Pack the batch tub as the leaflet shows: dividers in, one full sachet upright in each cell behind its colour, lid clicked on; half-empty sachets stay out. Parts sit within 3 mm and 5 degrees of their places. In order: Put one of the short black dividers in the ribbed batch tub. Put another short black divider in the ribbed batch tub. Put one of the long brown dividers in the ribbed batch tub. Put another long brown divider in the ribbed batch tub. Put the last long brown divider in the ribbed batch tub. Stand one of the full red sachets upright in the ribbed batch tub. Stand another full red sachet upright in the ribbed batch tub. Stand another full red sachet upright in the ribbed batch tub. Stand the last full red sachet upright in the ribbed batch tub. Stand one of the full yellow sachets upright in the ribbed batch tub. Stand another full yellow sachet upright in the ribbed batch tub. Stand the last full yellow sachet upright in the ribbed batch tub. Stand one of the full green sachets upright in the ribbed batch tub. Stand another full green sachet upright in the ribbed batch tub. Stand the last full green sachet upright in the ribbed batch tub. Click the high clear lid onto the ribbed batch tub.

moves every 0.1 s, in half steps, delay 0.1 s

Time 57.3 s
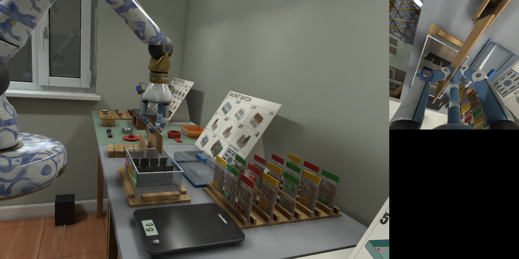C512 R476552475500600501594500534000t500491646i506504646m495504646e421444430

R535506430500498500500
R525504450500498500500
R514504472
hold
hold
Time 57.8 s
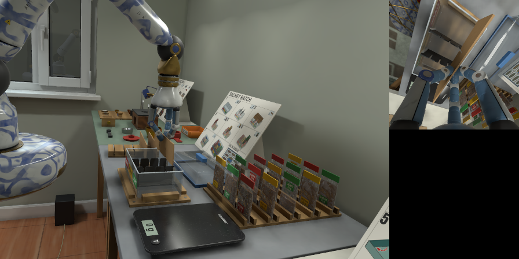C512 R482552461500600500594500535000t500491646i506504646m495504646e422445426

hold
hold
R502512496502500502500
R502522494502500504500
R504528494502498504500
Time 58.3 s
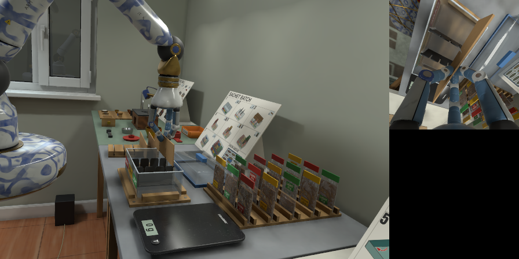C512 R482554461499600501594500535000t500491646i506504646m495504646e424446425

R504530496e520514512
R502532498e520514514
R502534498
R500536498
R500536496
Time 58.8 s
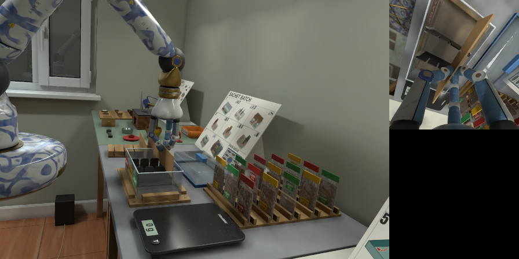C512 R482562461498600501593502536000t500491646i506504646m495504646e429449425

R500536496502502494500
R502538496504502490500
R500536496506500488500
R500532496506500488500
R502518496502500492500
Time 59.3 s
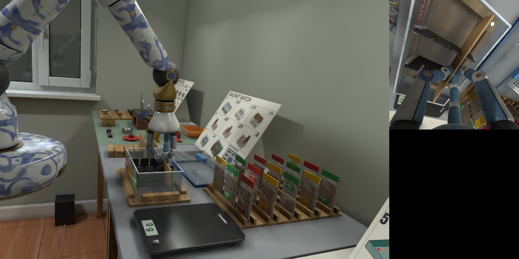C512 R482572461505600505593494536000t500491646i506504646m495504646e431450425

hold
R502504498
hold
hold
hold
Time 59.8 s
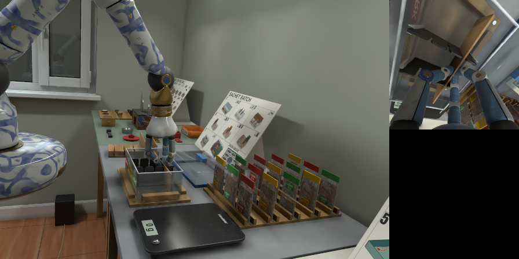C512 R482573461508600505593491536000t500491646i506504646m495504646e430450426

hold
R502504496
hold
hold
R502504498
hold
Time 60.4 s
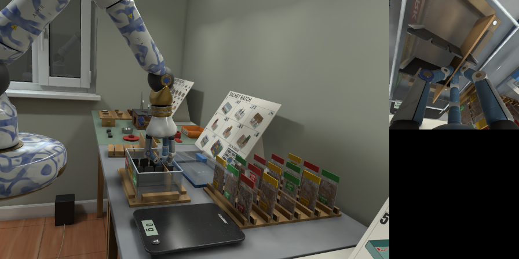C512 R482573461508600505593491536000t500491646i505504646m495504646e431450426

Rt500512493i485491490m514491490
Rt500501500i499500500m501500500
Rt500499500i501500500m499500500
Rt500499500i501500500m499500500
Rt500498499i501500499m499500499
Rt500498499i502501499m498501499
Rt500496500i505502500m495502500
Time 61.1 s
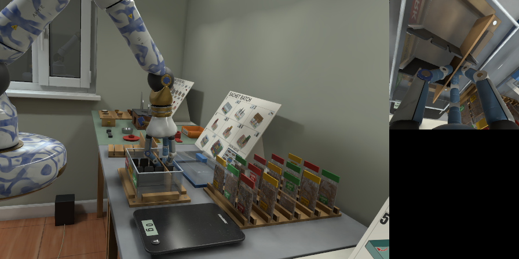C512 R482573461508600505593491536005t500488646i508506646m493506646e431450426

Rt500496500m495502500
Rt500498501
hold
Rt500501500i501500500m498500501
hold
Rm498500501
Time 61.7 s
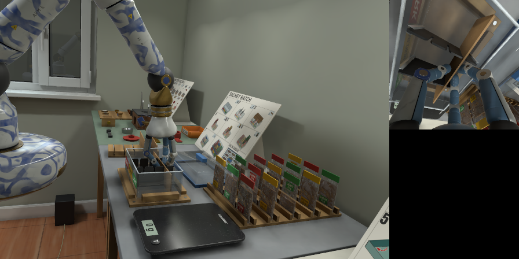C512 R482573461508600505593491536013t500485647i512508647m488508646e431450426

hold
hold
R502498496m498500501
R502480496
R502458500t500497500i503501500m497501500
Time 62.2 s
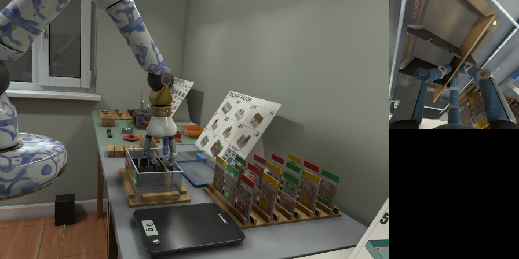C512 R482572461508600505593491536014t500485647i513507646m487507647e429449425

R496444514
R490444532
R481466560500502504500i501501500
R473490584
R469504596498504504500
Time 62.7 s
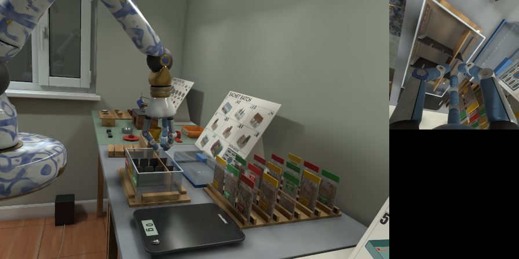C512 R478560471507600504593492535019t500482647i515509646m484508647e422445430

R467506596498504504500
R467506596500502504500
R467504596500502504500
R469504596500504504500
R469506596500504504500
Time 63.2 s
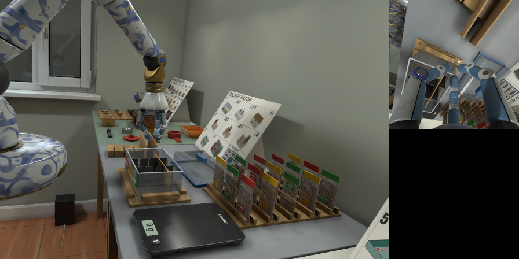C512 R469560498504600502595496532019t500482647i515509646m484509647e423449445

R467506596500502504500
R467506596500502504500
R469510592500502504500
R473516584500502502500
R479526560
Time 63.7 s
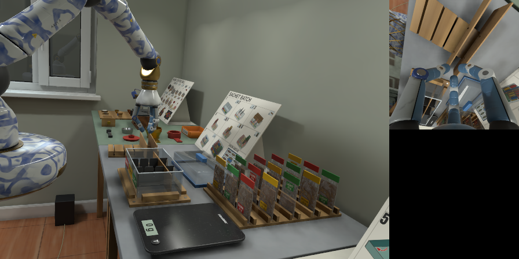C512 R460562525500600500596500529019t500482647i515509646m484509647e424458461

R490532532
R498524510502500502500
hold
hold
hold
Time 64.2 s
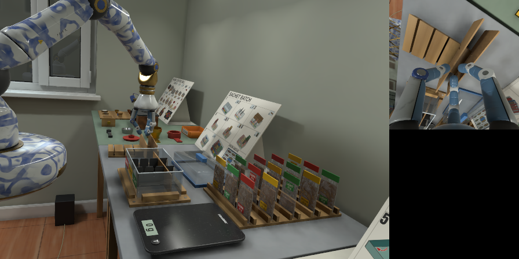C512 R457567532500600500596500529019t500482647i515509646m484509647e425462465

R502502498
R502504498
R502516496500502500500
R504530496
R504536498
R502532498e508536530
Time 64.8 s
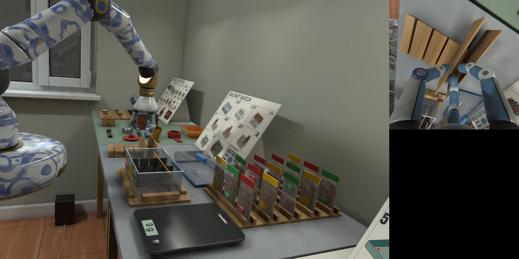C512 R457571532500600500596500528019t500482647i515509646m484509647e426464466

R500520496e506530526
Re500524524
hold
Rt500503500i498499500m503499500
Rt500505500i496498500m505498500
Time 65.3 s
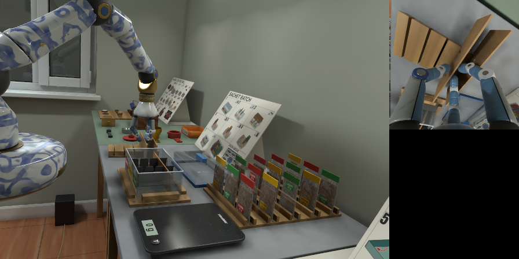C512 R457574532500600500596500528019t500483647i515509646m485508647e427466467

Rt500505500
Rt500505500i496497500m505497500
Rt500505500i496497500m505497500
Rt500505500i496497500m505497500
Rt500500499i495497500m505497500
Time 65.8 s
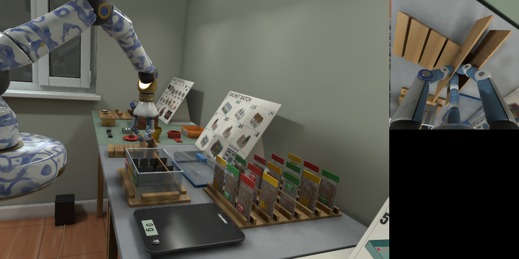C512 R457574532500600500596500528006t500489647i510506647m491506648e427466467

Rt500505498i495497497m506496497
Rt500514492i485491489m516490488
Rt500523487i477486481m524485480
Rt500523485i475485478m526483476
Ri475485479m525484477
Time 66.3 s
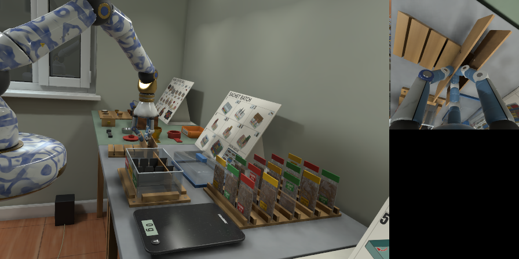C512 R457574532500600500596500528000t500492646i506505645m495505646e427466467

Rt500522486m525484478
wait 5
R502500496
hold
hold
hold
R502480498
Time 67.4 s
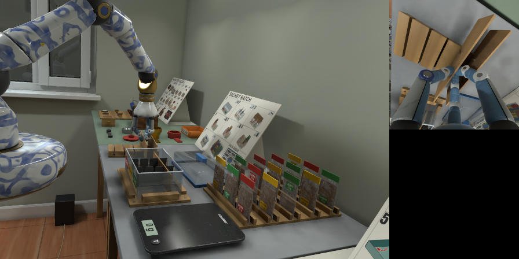C512 R457574532500600500596500528000t500492646i506505645m495505646e427465466

R502454498
R502432496
R502418492
R504418478t500522486
R509428460500498500500
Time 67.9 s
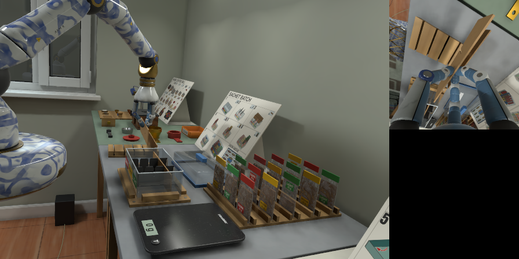C512 R457555531500600501596499528000t500492646i506505645m495505646e422457460

R513458432
R515488408498498500500
R517502396498496502500
R519506394
R519508394500498500500
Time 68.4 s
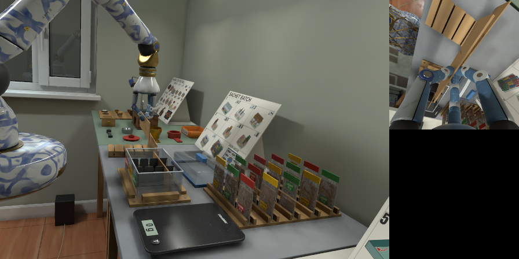C512 R461550507500600501595499530000t500492646i506505645m495505646e418446445

R517508394498498500500
R517506394498496502500
R517506394
R517506394500498500500
R517506396498498500500
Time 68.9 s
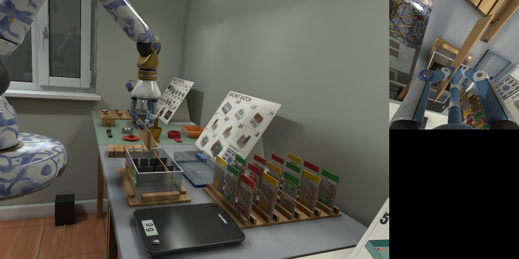C512 R465551479501600501594499533000t500492646i506505645m495505646e413440432

R517508398498498502500
R517508404498498502500
R515506422500498500500
R511504444
R506504470
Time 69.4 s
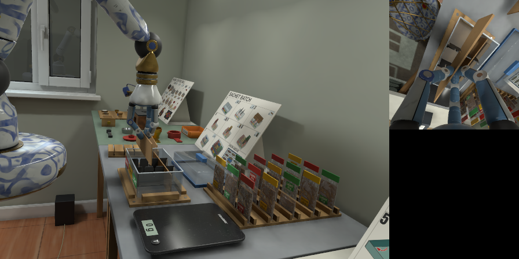C512 R468552457501600501594499535000t500492646i506505645m495505646e410439425

R502504488
hold
R502502498498498500500
hold
hold
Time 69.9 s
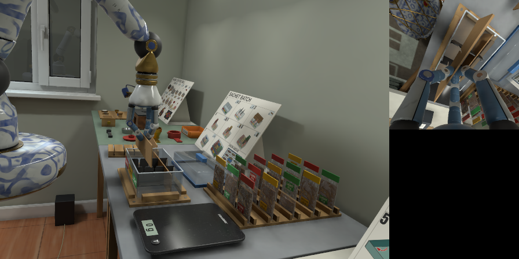C512 R468552456501600500593499536000t500492646i506505645m495505646e410439425

R502510496500502502500
R502520496500504504500
R502528496
R502530496
R502530496
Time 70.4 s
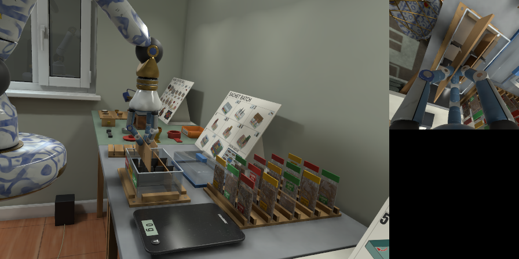C512 R468557455499600500594501534000t500492646i506505645m495505646e414440425

R502530498
R502532498
R502534496
R502534496500500502500
R502534498500500504500e530518516
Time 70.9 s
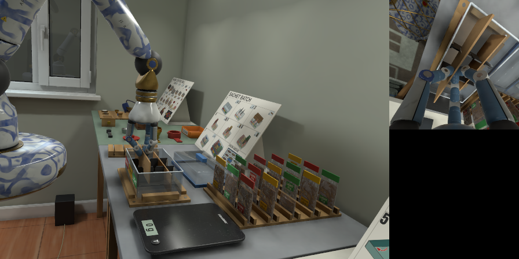C512 R468565455498600500594502534000t500492646i506505645m496505646e420443426

R506532498496500514500
R506530498492500526500
R506528498492500526500
R504526498494500520500
R502518498496500510500
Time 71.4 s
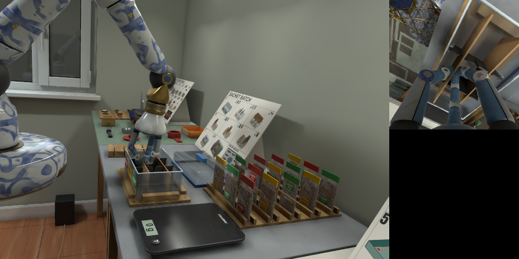C512 R468572455481598494592520533000t500491646i506505645m496505646e432452428

hold
hold
R502504496
hold
Rt500518490i481488486m519487485
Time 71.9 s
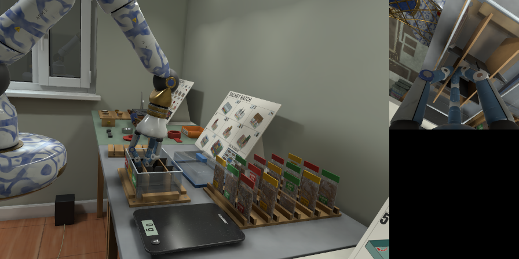C512 R468573455480598493592521533000t500491646i506505645m496505646e433452428

R504504498t500506497i493496496m507495496
R508504498t500499500i501500500m499500500
Rt500499500i501501500m499501500
R504504498t500499500i501501500m499501500
Rt500499499i501501499m499501499
Rt500499499
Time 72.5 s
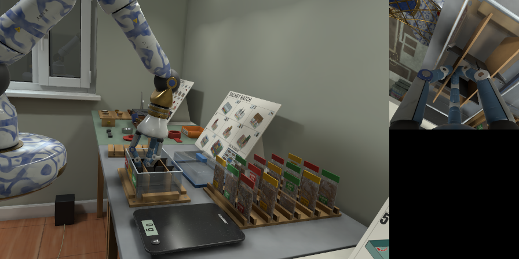C512 R469573455480598493592522533005t500488647i508506645m493506646e433453428

Rt500499499m499501500
hold
R502490498
R502466498
R502448508t500496500i505502501m494503500
R500442526502500500500i506503501m493502500
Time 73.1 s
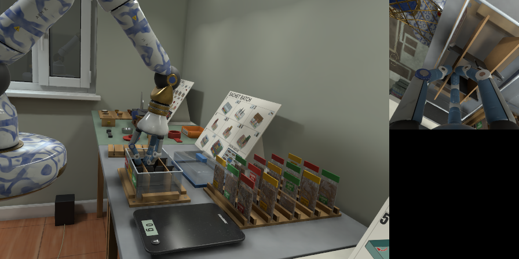C512 R469568456480598493592521533007t500487646i509506645m492507646e429450428

R499454554502500498500i506502502
R499480584502502494500
R499500602502502492500t500499501m498500501
R497506606504502494500
R497506606504502494500
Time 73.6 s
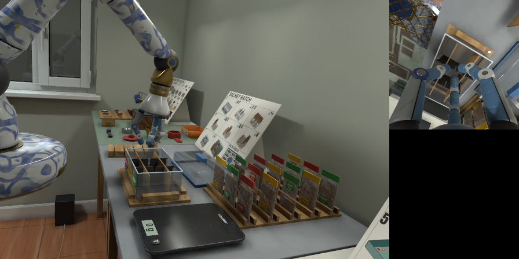C512 R468560477485599494593516532018t500483647i515509647m485509646e427450437

R497506604504502492500
R497504606504502490500
R497504604504502492500
R495506604504502492500
R497506604504502492500
